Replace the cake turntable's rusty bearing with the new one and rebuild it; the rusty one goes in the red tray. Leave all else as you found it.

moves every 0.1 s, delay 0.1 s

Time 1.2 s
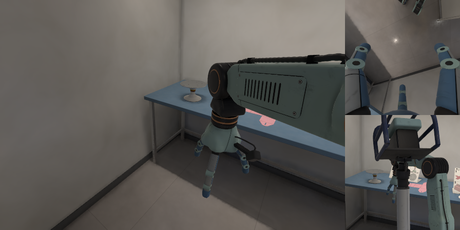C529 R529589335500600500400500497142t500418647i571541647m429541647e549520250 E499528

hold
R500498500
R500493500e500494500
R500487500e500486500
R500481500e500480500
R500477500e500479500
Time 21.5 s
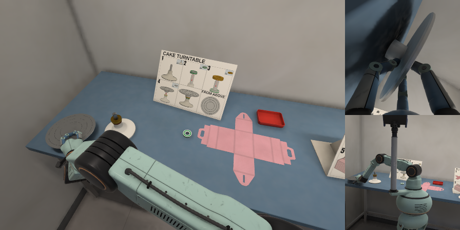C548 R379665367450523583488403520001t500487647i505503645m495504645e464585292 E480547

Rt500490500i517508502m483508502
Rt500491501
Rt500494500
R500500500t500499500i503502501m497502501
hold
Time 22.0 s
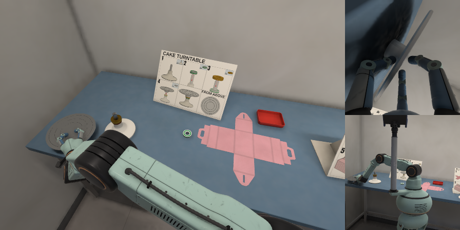C548 R379665367450524583488403521032t500475646i521511646m479511646e464584292 E480547

R501500498499500499500t500502500m500501500
R503501495497500498500
R507501489496500498500i499500500m501500500
R511500482496500498500t500498500i501501500m499501500
R514499476496500498500
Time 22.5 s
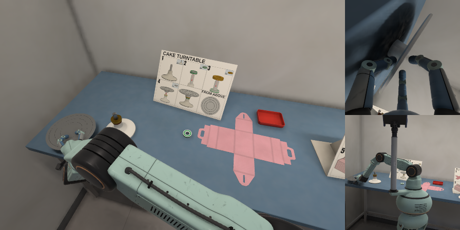C548 R382665364450529582485404525032t500477646i521512646m479512646e464581291 E480547

R516500471495500497500i501501500
R517497470494500496500
R518493472493500495500
R515484478490500494500
R512475486488499494500t500496500i504502500m497502500
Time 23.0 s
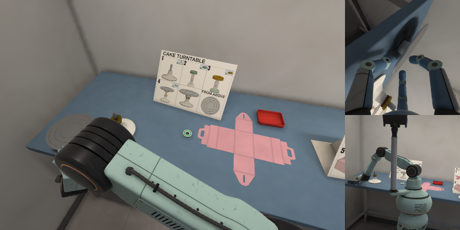C548 R391663349452541578478409535035t500474646i522512647m478513646e466567286 E480547

R512470497486496496500t500485500i513508500m487508500
R514470505485494498500
R518471511484493499500
R521473513482493500500m496502500
R523476514481494501500t500499500
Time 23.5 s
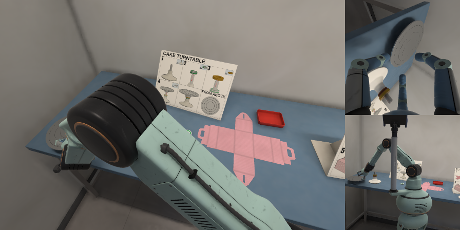C548 R399648349449562559470422555064t500460646i534520647m466520646e481545287 E480547

R523478515482496501500
R523480517482496500500
R522480518481496501500
R521482519482495501500
R519485521483493500500
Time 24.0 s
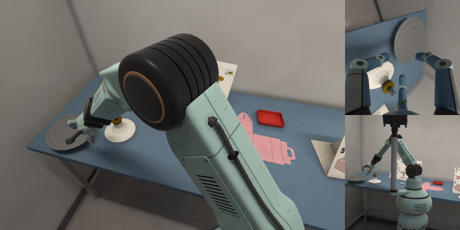C548 R411637357444577530466445576065t500459646i535520647m465520646e497534294 E480547

R517488522485491497500
R517491523487489494500
R517495522490489490500
R515498523493490486500
R513500523495492483500
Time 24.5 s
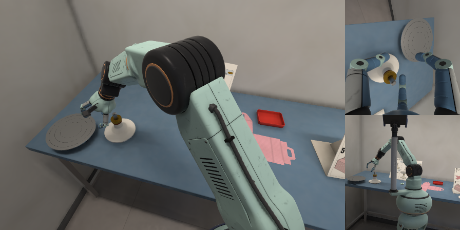C548 R420632368451587501447469579065t500459646i535520647m465520646e502539306 E480547

R511502522497493483500
R510503522500495482500
R509504521502497482500
R508504519503500482500
R507505517504502484500
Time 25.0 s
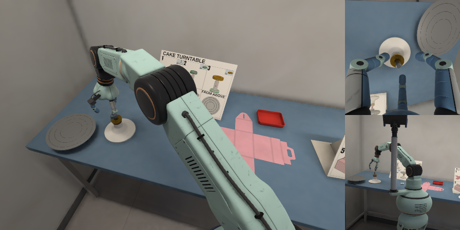C548 R427634380482598496433491574065t500459646i535520647m465520646e494557316 E480547

R504503512504502488500
R503502507503502492500
R502501504
R501500501501500499500
R500500500
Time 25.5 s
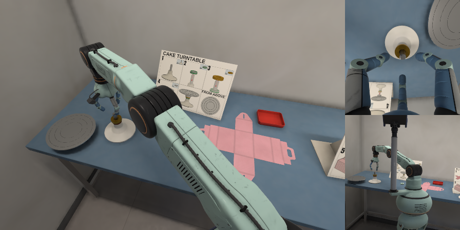C548 R430635385499600501434498576065t500459646i535520647m465520646e488573319 E480547

hold
hold
hold
R499507500
R499515500i499499500m501500500
R499526499t500504499i495497499m505497499
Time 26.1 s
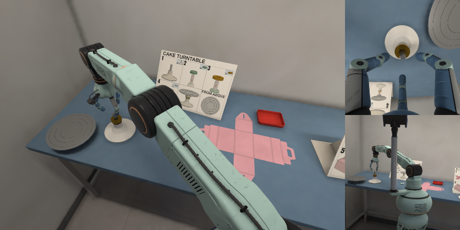C548 R430636385499600502434498575065t500459646i535520647m465520646e488573319 E480547

R499533499t500500501i499500500m501500500
R499532499t500500501
R499525500
R500517500i501500500m499500500
R500509500
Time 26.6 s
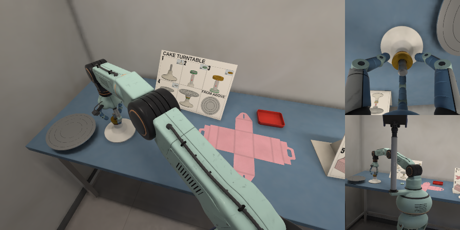C548 R429651385499600501434498575063t500460647i534520647m466520646e487576319 E480547

R500504500
hold
hold
Rt500507499i495497500m505497500
Rt500503499i498499500m502499500
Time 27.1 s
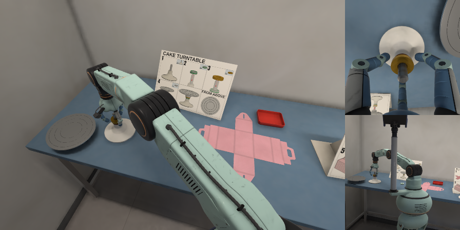C548 R429654385499600502434498575063t500461647i534520646m466520646e487577319 E480547

Rt500508498i491495498m509495498
Rt500504500i496498500m504498500
Ri497498501m500500501
Ri498499500m502499500
Rt500507498i489494496m512493496
Rt500514495i481489492m520488492
Rt500516494i479488491m522487491
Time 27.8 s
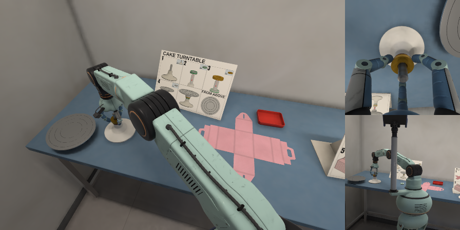C548 R429654385499600502434498575048t500468646i527516646m471517646e487577319 E480547

Ri480489491m521488491
hold
Ri481490492
hold
R500498500
R500494500
R500488500
R500478500
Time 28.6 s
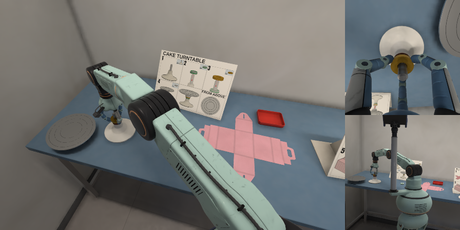C548 R429652385499600502434498575046t500469646i526514646m472516646e487576319 E480547

R500469500
R501463499
R501463498i481491492m521487491
R503468496
R507477494500500500500
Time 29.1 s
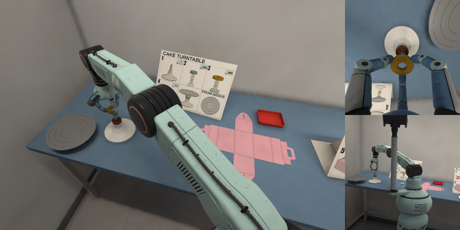C548 R430635384499600502434498575046t500469646i526515646m472516646e488572318 E480547

R513487489
R518495484
R522503480
R524511477500501500500
R523523478
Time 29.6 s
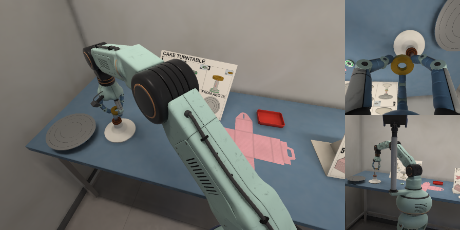C548 R438632376498600502434497575046t500469646i526515646m472516646e495552312 E480547

R521533480499501499500
R520540481
R519543482
R518545483500501500500
R517544484
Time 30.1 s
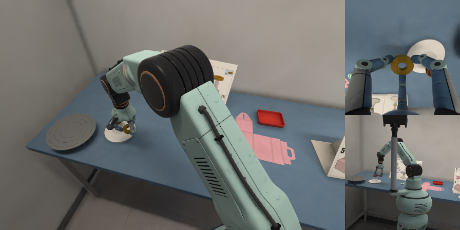C548 R450652366499600501435498576046t500469646i526515646m472516646e499544308 E480547

R514542487
R509538492
R504530496
R501521498
R500512500
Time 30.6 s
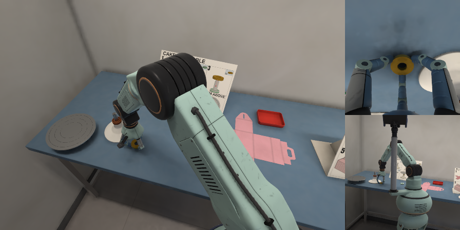C548 R455672361499600501436498577046t500469646i526515646m472516646e498549312 E480547

R500506500t500511496i485493494m516490494
Rt500504499i495498499m506497499
R500501500t500499500i501500500m499500500
Rt500497500i503501500m498501500
Rt500495500i504502500m496502500
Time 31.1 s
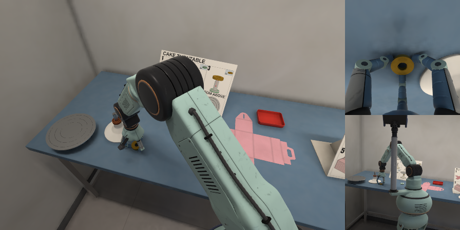C548 R455675361499600501436498577049t500468646i527516646m470517646e497551313 E480547

Rt500492501i507504500m494504500
Rt500491501m494504500
Rt500491501m495504500
Rt500492501m499501500
Rm501499500
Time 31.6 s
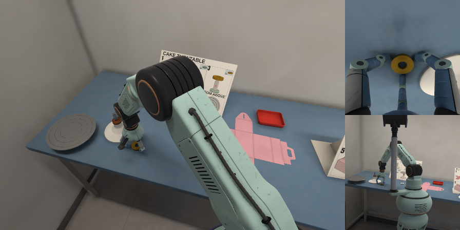C548 R455675361499600501436498577065t500460646i534520646m464521646e497551313 E480547

hold
Rt500497501
hold
R500501499t500498501
R500496499
R500489500t500503500i498499500m502499500
R497477504t500506499i494497499m506497499
R493468507t500512498i487492497m514492497
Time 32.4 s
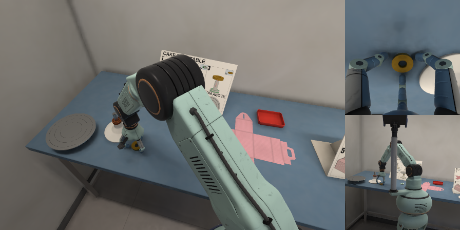C548 R455672361499600501436498577066t500457647i534520646m465520646e497549312 E480547

R487461512t500504500i497498500m504498500
R483458516500499500500t500499500i504502501m496502501
R480458518t500496501i507504502
R479459520
R478464521
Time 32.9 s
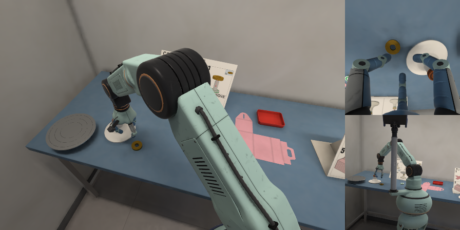C548 R447651368499600502435498576056t500463646i531518646m469518646e498546309 E480547

R477471522500499500500
R475481524
R476492523
R479499520
R483502515
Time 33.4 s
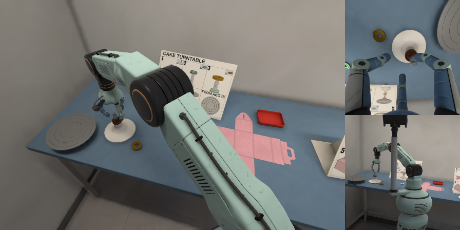C548 R435638380499600501435498576059t500462647i533519647m467519646e492559315 E480547

R489503509
R495502505
R498501502
R499501501500499500500
hold
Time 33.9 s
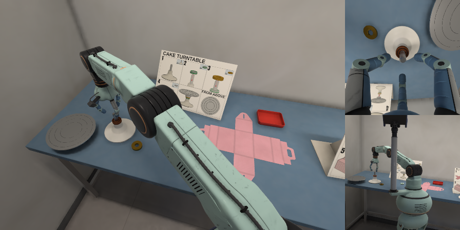C548 R429638385499600501435498576059t500462647i533519647m467519646e488572318 E480547

hold
hold
R500506500
R500514500t500501500i499500500m501500500
R500524500t500505499i494497499m505497499
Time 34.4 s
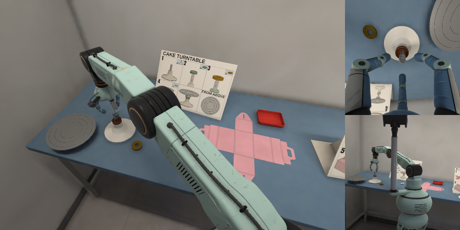C548 R429639385499600501434498575059t500462647i533519647m467519646e487573318 E480547

R500531501t500501500i499500500m501500500
R500532501t500506499i493496498m506496499
R500527500t500499500i502501500m499501500
R500518499m498501501
R500508500m497502501
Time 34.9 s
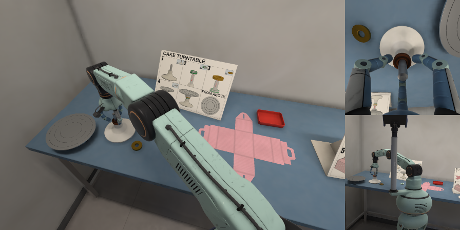C548 R429655385499600501434499575049t500467646i528516646m472516646e487577319 E480547

R500503500
hold
Rt500505500i496497500m505497500
R500500500t500501500i499499500m502499500
Rt500507499i491495498m509495498
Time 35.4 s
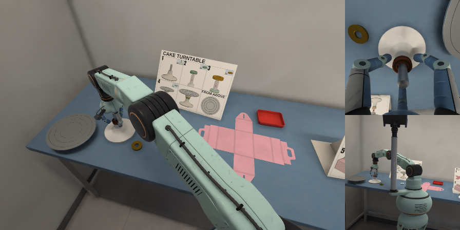C548 R429657385499600501434498575054t500465646i531518646m470517647e487578319 E480547

Rt500504500i496498500m504498500
Rm501500501
Rt500503501i502501501m498501500
Rt500504501
Rt500501500i499499500m502498499
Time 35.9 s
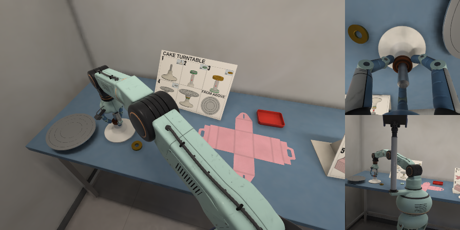C548 R429657385499600501434498575044t500471647i526515646m473516647e487578320 E480547

Rt500506497i490494497m512493496
Rt500512494i482490492m520489492
Rt500516493i479488490m522487490
Ri480489491
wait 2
R500495500
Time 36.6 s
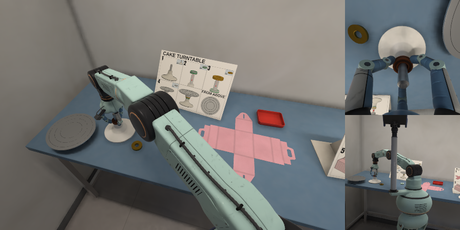C548 R429657385499600501434498575039t500474646i524513645m475514646e487578320 E480547

R500487500
R500476500
R500468500
R500463500
R501462500
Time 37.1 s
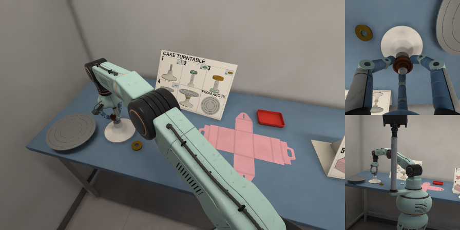C548 R429647385499600502434498575039t500474646i524513646m475514646e487575319 E480547

R506465500500501500500
R513473501500502500500
R524482504500504500500
R536492505500506500500
R546499505500507500500
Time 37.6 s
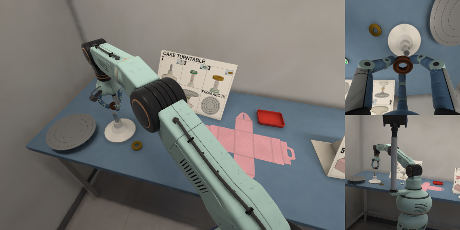C548 R435631386499600502436498577039t500474646i524513646m475514646e491565318 E480547

R551502505500508500500
R552505506499509500500
R552506506499509499500
R553507506500509499500
R552507506500510500500
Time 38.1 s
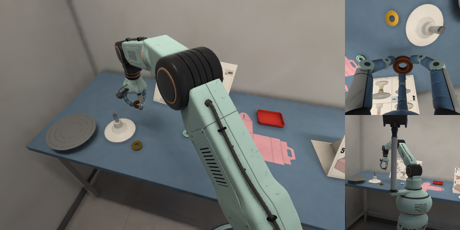C548 R462633389499600501449498586039t500474646i524513646m475514646e507547316 E480547

R552507506500510500500
R552507506500509499500
R553507506500509499500
R552507506500510499500
R551507506500510500500
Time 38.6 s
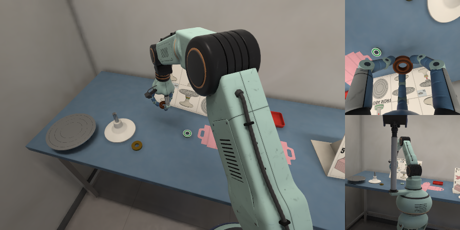C548 R491637393499600502465498594039t500474646i524513646m475514646e521539317 E480547

R551507506500509500500
R553507506500509499500
R553507507500510499500
R552507506500510500500
R551507506500509500500
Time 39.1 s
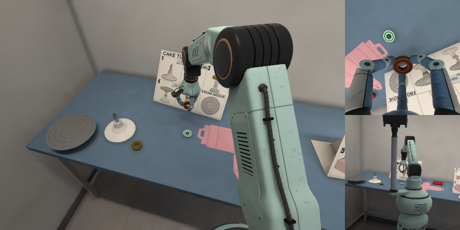C548 R520641396499600502484498599039t500474646i524513646m475514646e533538319 E480547

R552507506500509499500
R552507506500509499500
R551507506500509500500
R552507506500509500500
R553507506500509499500t500514495i481489491m522488490
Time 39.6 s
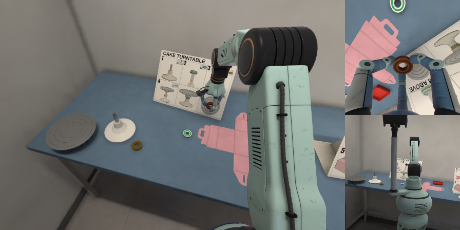C548 R548645400499600502501498600039t500474646i524513646m475514646e546540322 E480547

R553507507500509499500
R552508506500509499500
R552507506500509499500
R552507506501509500500
R553507506501509500500
